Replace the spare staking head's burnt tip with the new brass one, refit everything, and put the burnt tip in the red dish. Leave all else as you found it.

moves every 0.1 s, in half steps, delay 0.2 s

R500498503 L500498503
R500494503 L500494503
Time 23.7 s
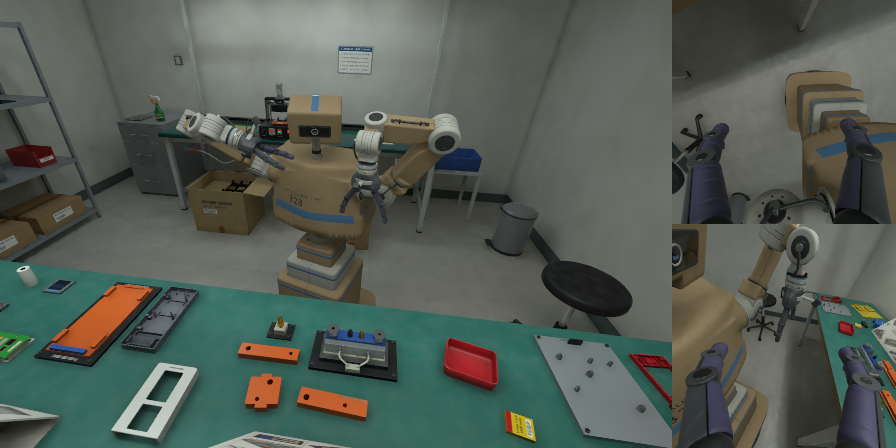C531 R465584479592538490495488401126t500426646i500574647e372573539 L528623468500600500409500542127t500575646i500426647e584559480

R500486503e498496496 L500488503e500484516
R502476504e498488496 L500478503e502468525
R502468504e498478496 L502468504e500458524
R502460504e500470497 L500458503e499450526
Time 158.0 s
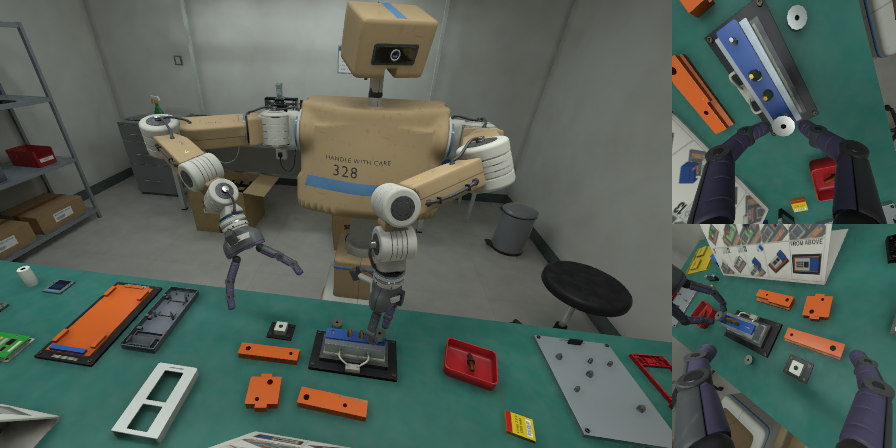C531 R466623378547571448412540475126t500416640i500584641e392558450 L530639364500600500543500590033t500525646i500476646e575551389

hold
L503502505t500496500i500504500
L503506505
Lt500496500i500504500
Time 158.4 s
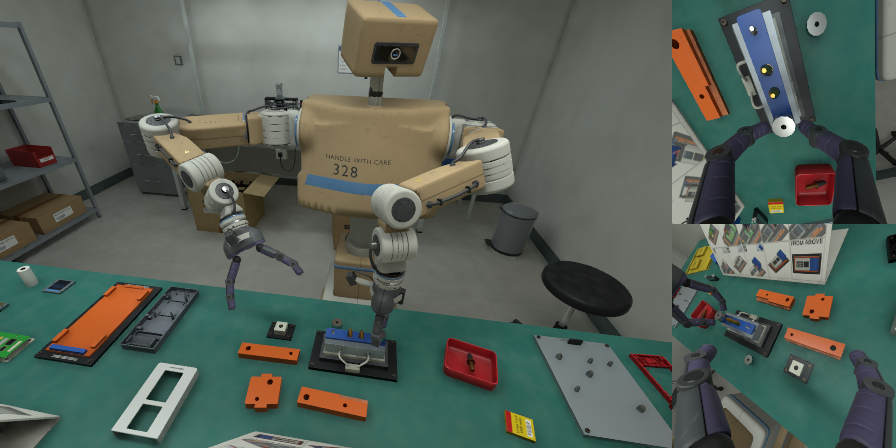C531 R466623378547571448412540475126t500416640i500584641e392558450 L530640364500600500538500592033t500525646i500476646e575551389

L503500503499508499500t500501500i500501500
L503498503499550499500t500496498i500509497
L503498503499596501500t500488496i500519493
L503496503501618501500t500481493i500529487
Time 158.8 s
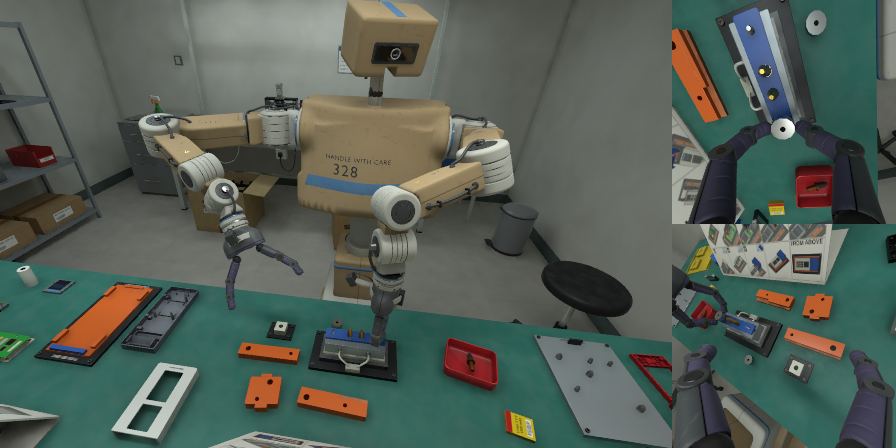C531 R466623378547571448412540475126t500416640i500584641e392558450 L530641364500600500544500590027t500522646i500478647e574551389

L502496504500620500500t500482492i500529486e486472509
L502496504500620500500t500482493i500531486
L503496505500620500500t500481492i500530486
L503496505500620500500e495494503
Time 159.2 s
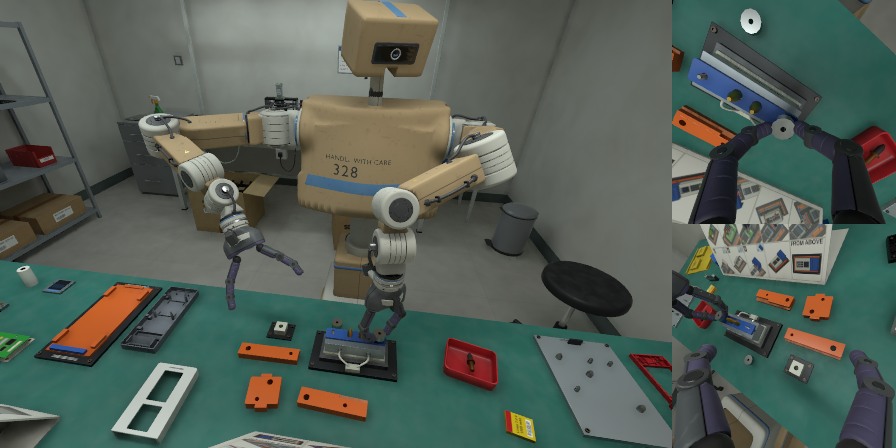C531 R466623378547571448412540475126t500416640i500584641e392558450 L530641364500600500597500525022t500518645i500481646e573546390

L503496505500622500500
L503496505500622500500e497506500
L503496505500622500500e499510499
L504496504500622500500e497504500
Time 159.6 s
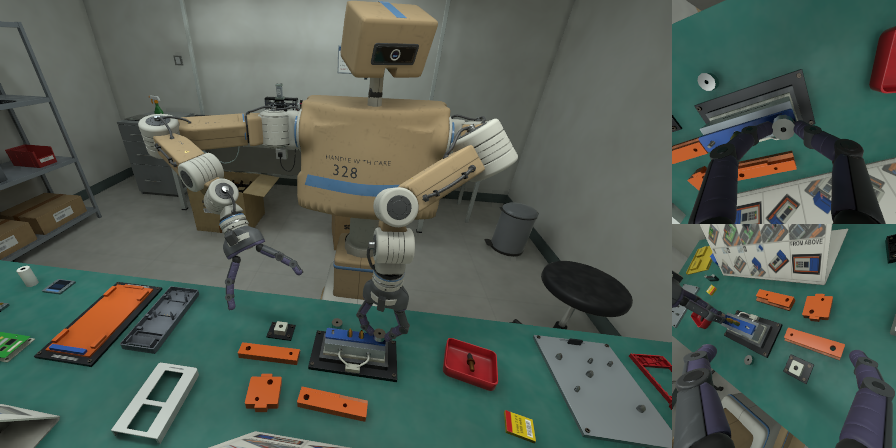C531 R466623378547571448412540475126t500416640i500584641e392558450 L530641364500600500580500441021t500518645i500481646e573544391

L504496504500622500500e497502500
L504496504500622500500e497504500
L504498504500620500500e497504500
L504498504500618500500e497504500
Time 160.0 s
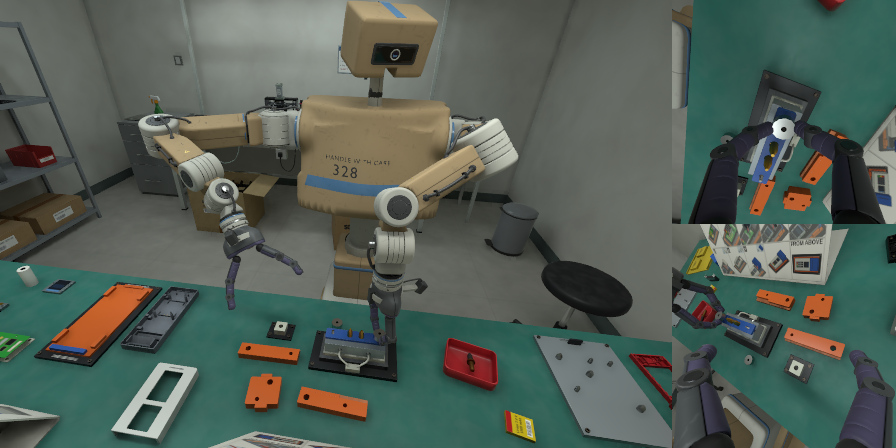C531 R466623378547571448412540475126t500416640i500584641e392558450 L530641364500600500502500400021t500519645i500482646e573545391

L504496504499622499500e497504500
L504496504499622499500e497504500
L504498504500622500500
L504498504500622500500e496500502
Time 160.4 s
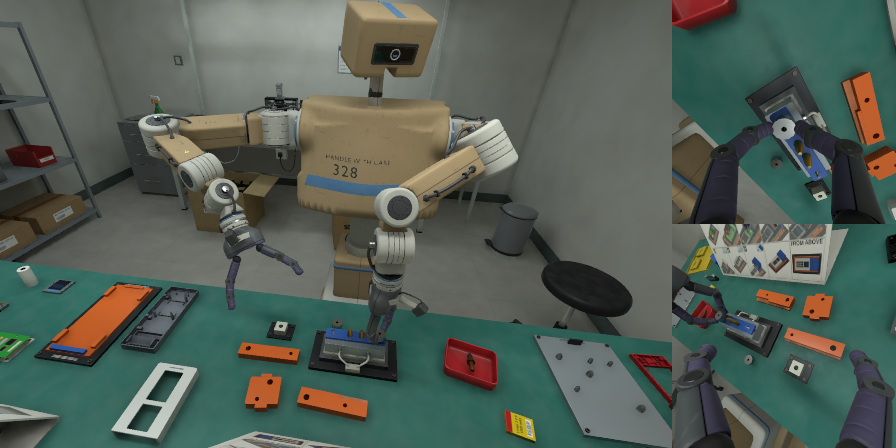C531 R466623378547571448412540475126t500416640i500584641e392558450 L530641364500600499424499435021t500519645i500482646e573545391

L504496504500620500500e493506502
L506496502500620500500e493506502
L504496504500622500500e497504500
L503496503499620499500
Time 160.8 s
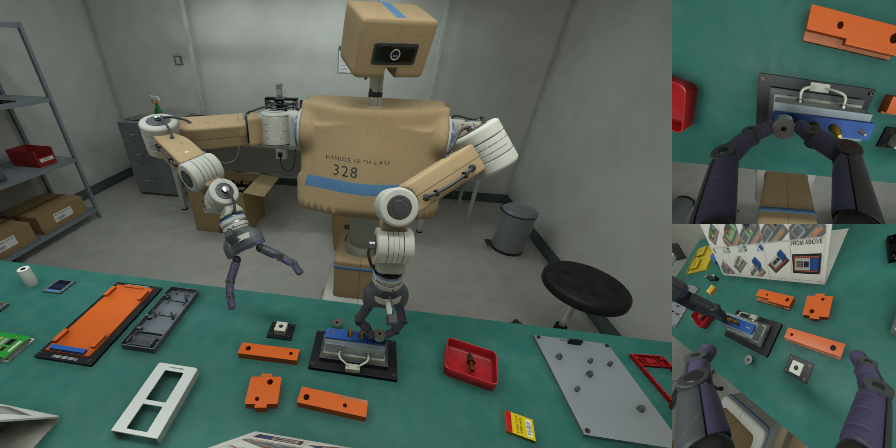C531 R466623378547571448412540475126t500416640i500584641e392558450 L530641364500600500402500519021t500519645i500482646e573544391

L503498503500612500500
L503496503500572500500i500528487
L503496503500528500500
hold
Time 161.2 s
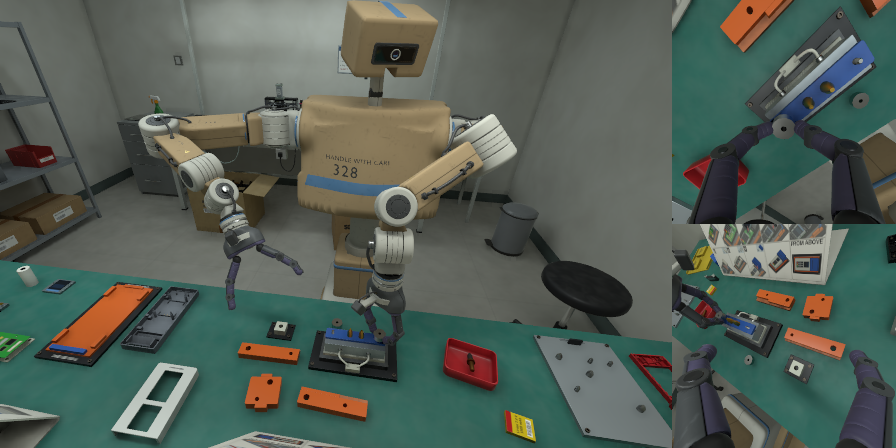C531 R466623378547571448412540475126t500416640i500584641e392558450 L530641364500600500448500585021t500519645i500481646e571542392

hold
L503492503t500486494i500522491
L503490503499490501500t500495499i500508498
L503490503499450501500t500501500i500499500
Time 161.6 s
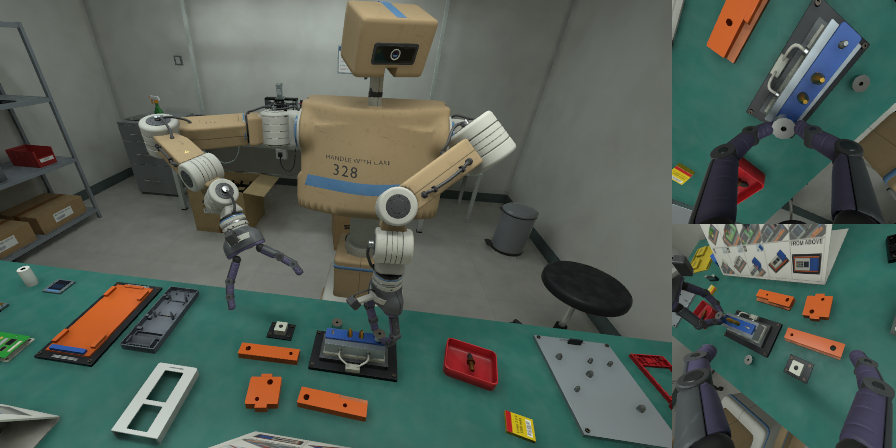C531 R466623378547571448412540475126t500416640i500584641e392558450 L530641364500600500452500588022t500519645i500481646e571542392

L503492503500406500500t500503500i500497500
L503494503500384500500i500498499
L503498503500376500500
L503498503500378500500
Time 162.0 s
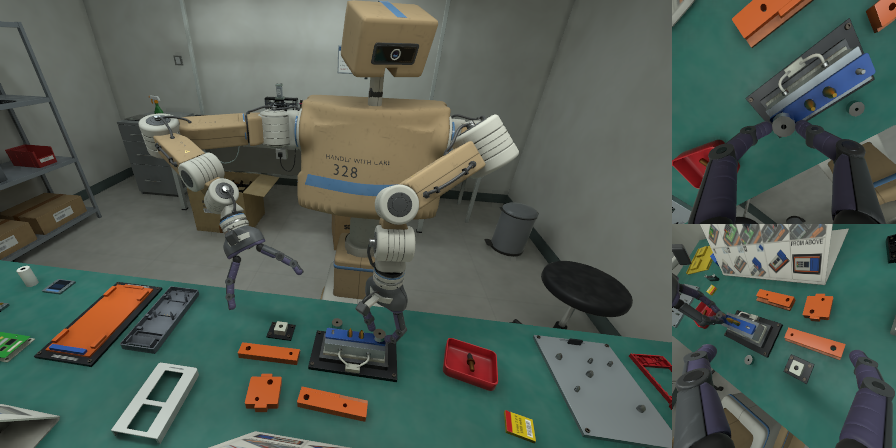C531 R466623378547571448412540475126t500416640i500584641e392558450 L530640364500600500412500548028t500522645i500478646e573544391

L503498503500380500500t500501500i500499500
L503498503500380500500
L504498504500378500500e499518499
L503498503500380500500e496506499
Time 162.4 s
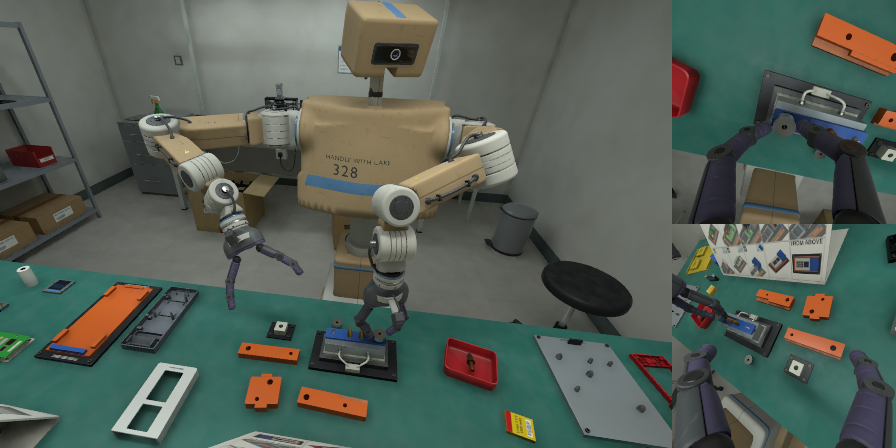C531 R466623378547571448412540475126t500416640i500584641e392558450 L530640364500600500408500460029t500523645i500478646e575550389

L503498503500382500500e494502500
L503498503500382500500e494502500
L503498503500378500500i500499501e496504499
L502496504500378500500t500501501e493504502
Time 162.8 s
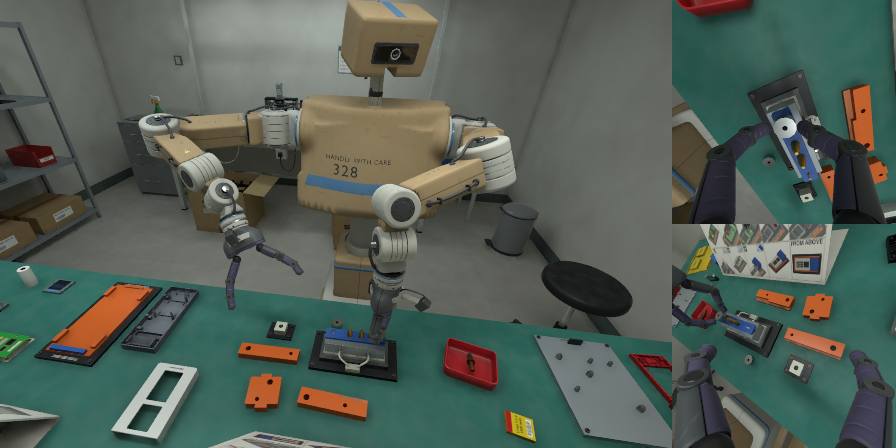C531 R466623378547571448412540475126t500416640i500584641e392558450 L530640364500600499473500404030t500523645i500478646e575551389

L502496504500378500500e492500503
L503498503500380500500e493498502
L503498503501380501500e497504500
L503498503501378501500e497504500
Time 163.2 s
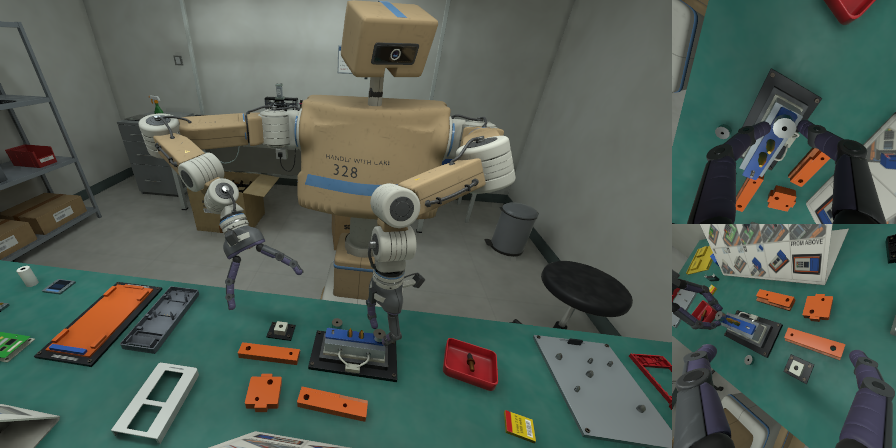C531 R466623378547571448412540475126t500416640i500584641e392558450 L530640364500600500559499419032t500524646i500476647e575550389

L503498503500378500500e496502499
L503496503500380500500e495502503
L503498503500378500500e496502499
L503498503500380500500e496500499
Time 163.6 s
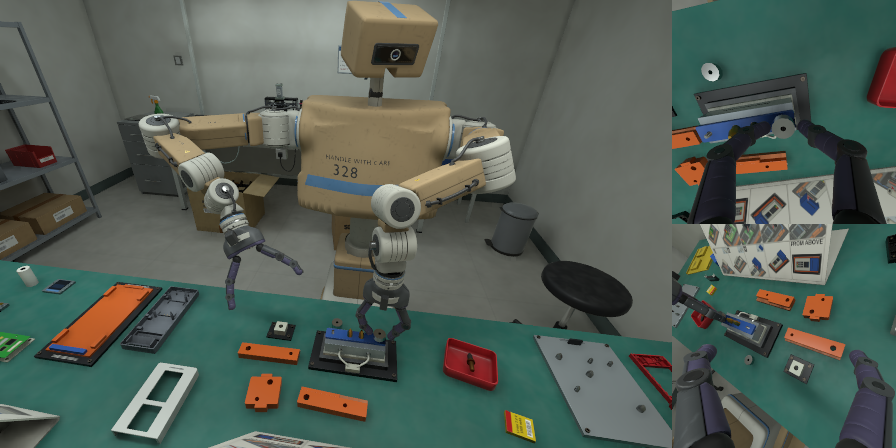C531 R466623378547571448412540475126t500416640i500584641e392558450 L530640365500600500600500496032t500524646i500476647e575551389

L503498503500380500500e495504503
L503496503500380500500e496506502
L503496503499390501500
L503496503499428501500
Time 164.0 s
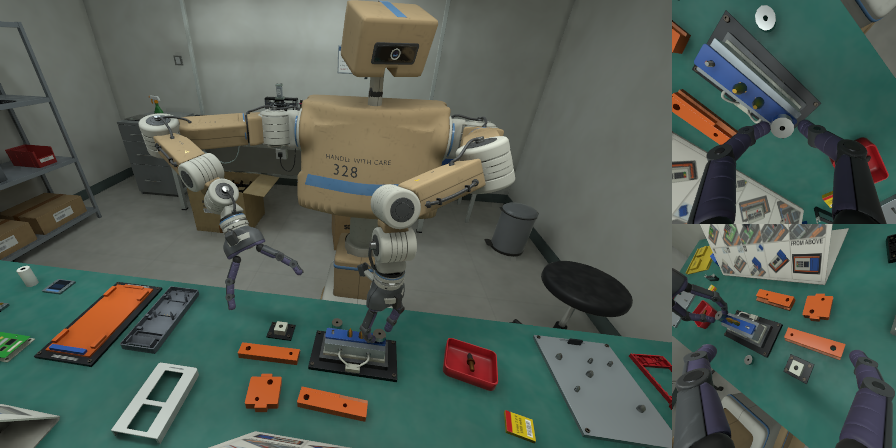C531 R466623378547571448412540475126t500416640i500584641e392558450 L530640365500600500566500575032t500524646i500476647e575551389

L503498503500474500500
L503498503
hold
Lt500494500i500505500
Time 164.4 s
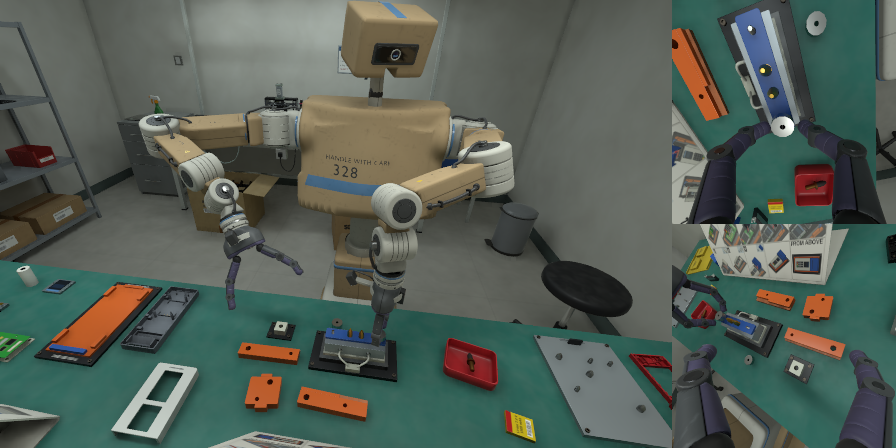C531 R466623378547571448412540475126t500416640i500584641e392558450 L530640364500600500538500592032t500524646i500476647e575553389

L503502503t500494498i500509497
L503506503t500496500i500504500
L503504503t500494498i500510497
L503500503500508500500t500487495i500521492e492492503
